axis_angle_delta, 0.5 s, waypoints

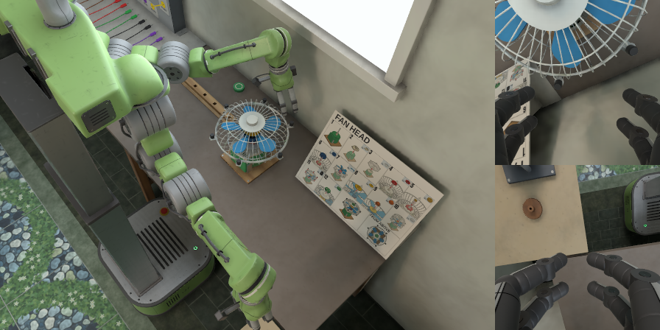R 16 -662 268, 0 0 -100, 13 99 0, 20, tips 19 -18 146, 18 18 147, -18 19 147, -18 -18 147. L 552 -222 266, 17 -10 -98, 48 88 0, 95, tips 19 57 147, 18 -55 147, -18 -55 147, -18 55 147. Base. Camera -165 -854 1350, 35 40 -84, 75 -66 0

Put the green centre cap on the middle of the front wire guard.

right position: 0.0 0.1 0.0; rotation: -0.87 -0.45 0.21 0.1; gripper: 2.0; thumb: 0.0 0.1 0.0; index: 0.0 0.0 0.0; middle: 0.0 -0.1 -0.1; ring: 0.0 0.0 -0.1
left position: -1.5 14.9 -1.7; rotation: 0.25 0.60 0.76 5.6; gripper: 6.0; thumb: 0.0 -1.5 -0.2; index: 0.0 2.3 -1.6; middle: 0.0 2.3 -1.6; ring: 0.0 -2.4 -1.7
base: 0.0 0.0 0.0
